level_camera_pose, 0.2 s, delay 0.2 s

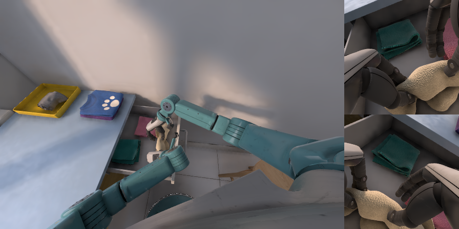R -73 599 276, 18 94 -30, -97 21 8, 30, tips 15 24 125, 21 69 125, 5 70 125. L -65 629 198, 12 93 34, 98 -16 10, 6, tips 16 -30 126, 23 -50 126, 5 -51 127. Base. Head -20 54. Camera 1247, 0 81 58, 100 0 0
R482650319518594470403521508030t500500500i500500500m500500500 L484657299512593534598484510006t500500500i500500500m500500500 B500500500 E500500

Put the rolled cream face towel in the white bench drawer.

R482648320518594471402521508030t500499500i500501500 L484657299512593534598484510000t501482495i498510496m500507497
